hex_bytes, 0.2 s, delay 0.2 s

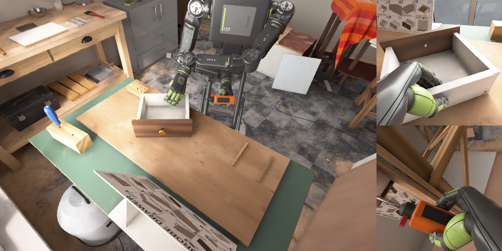R 194 712 828, -16 -46 -87, 5 88 -48, 36, tips 12 21 124, 25 71 125, 7 73 125, -10 43 56, -22 42 51. L -101 697 823, -54 84 -5, -1 6 100, 8, tips 17 -38 124, 21 -62 127, 3 -61 126, -12 -82 123, -29 -86 110. Base. Camera 1594, 1 74 67, 100 -1 0

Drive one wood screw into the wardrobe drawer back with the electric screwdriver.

800800800800800800C93800800800800800800800800800800800800800800800800800800800800800DD97F48B784380378381A7FA79D8158017D68007FF7E57F8800800800
